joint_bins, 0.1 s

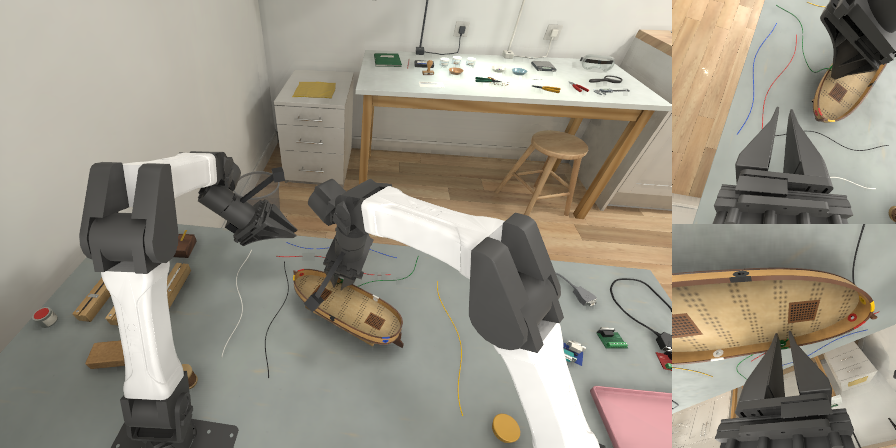R joints 49 38 67 60 100 62, 367 66 64, 30 8 -95, 22 96 15, 14. L joints -5 26 90 63 47 89, 456 184 122, 7 -68 -73, -100 -8 -3, 14. Camera -78 11 651, 73 10 -68, 14 -99 0

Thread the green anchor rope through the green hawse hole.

128 128 128 127 128 128 46 128 128 128 128 128 128 48
